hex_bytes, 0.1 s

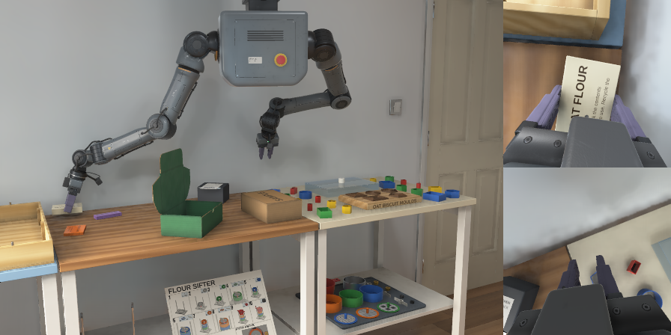R 59 326 2343, -11 83 55, 97 -3 24, 30. L -756 477 1991, -32 94 -11, -33 0 95, 79. Base. Camera 515, 0 16 99, 100 2 0

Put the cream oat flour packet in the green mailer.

800800800800800800AD98167F46FE800800800308800800800
